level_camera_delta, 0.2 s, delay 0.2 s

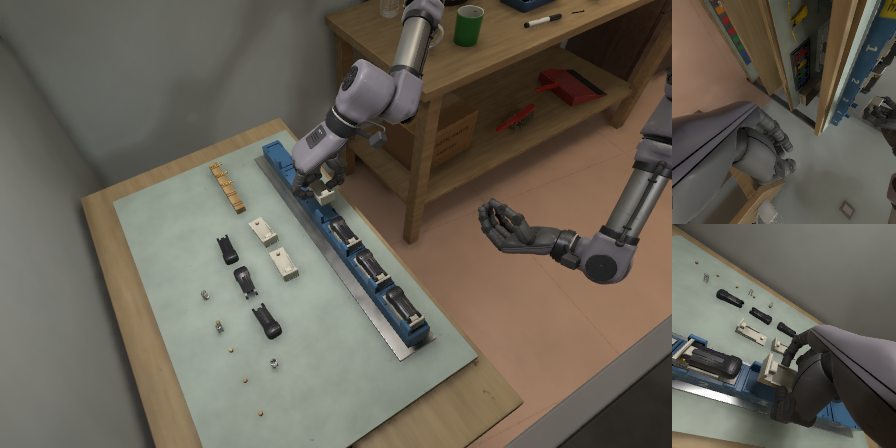R -65 613 564, 0 100 -2, -94 -1 -34, 14, tips 15 26 108, 23 65 109, 5 45 63, -12 42 56, -28 40 52. L 274 666 553, -57 -40 71, 51 -86 -8, 10, tips 15 -34 124, 22 -59 125, 5 -59 125, -12 -60 122, -31 -61 110. Base. Camera 707, -4 78 62, 100 5 0

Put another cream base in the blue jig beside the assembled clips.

R499538498500498500486t502508498i499492497m500500500r500500500l500500500 L500500500500500500499t500500500i500500499m500501499r500500500l500499500 B500500500
